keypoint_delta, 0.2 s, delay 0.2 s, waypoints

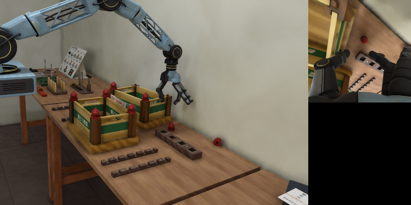R 122 469 1571, 3 100 -2, 91 -3 -42, 56, tips 0 -41 176, 30 122 159, 0 38 178, -30 124 157. Base. Camera 648, 2 30 95, 100 -7 0

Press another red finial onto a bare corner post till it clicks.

R526579484507500499499499504t500500500i500502498m500500500r500500500 B499500500
